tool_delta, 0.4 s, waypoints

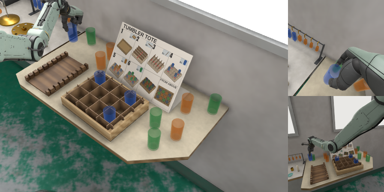R -362 992 1487, -14 98 11, 58 -1 81, 30, tips 20 22 148, 19 90 150, 8 53 77, -13 50 68. Base. Camera 1160, 3 72 70, 100 -3 0

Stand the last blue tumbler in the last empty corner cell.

R455454467503499487485t501513498i502487498m500500500r500501499 B500500500
